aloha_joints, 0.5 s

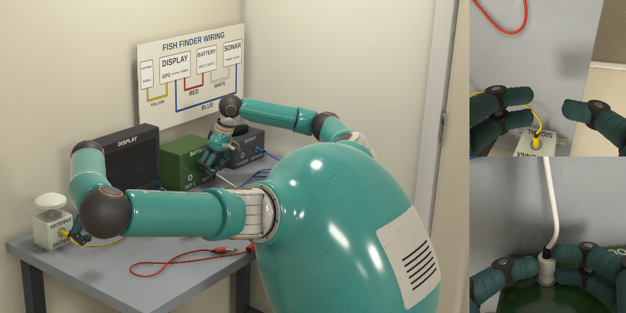R joints 87 71 -43 95 80 -88 -49, 601 -269 36, 24 10 -97, -4 99 10, 11, tips 0 -16 128, 12 12 130, -12 13 130. L joints 105 109 -68 122 108 -73 -51, 448 330 99, 19 -18 -96, 2 98 -18, 25, tips 0 21 130, 12 -21 131, -12 -20 130. Torso joints 358. Base. Camera -749 1293 869, 59 -73 -35, -78 -63 1
[1.834, 1.911, -1.183, 2.136, 1.892, -1.273, -0.892, 0.20, 0.000, 0.021, 0.130, 0.012, -0.021, 0.131, -0.012, -0.020, 0.130, 1.522, 1.236, -0.751, 1.666, 1.404, -1.536, -0.861, 0.09, 0.000, -0.016, 0.128, 0.012, 0.012, 0.130, -0.012, 0.013, 0.130, 0.358, 0.000, 0.000, 0.000]

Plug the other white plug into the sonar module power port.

[1.831, 1.909, -1.186, 2.137, 1.890, -1.269, -0.892, 0.19, 0.000, 0.022, 0.130, 0.012, -0.021, 0.130, -0.012, -0.021, 0.131, 1.535, 1.292, -0.725, 1.750, 1.455, -1.573, -0.813, 0.22, 0.000, -0.023, 0.129, 0.012, 0.022, 0.131, -0.012, 0.022, 0.130, 0.359, 0.000, 0.000, 0.000]
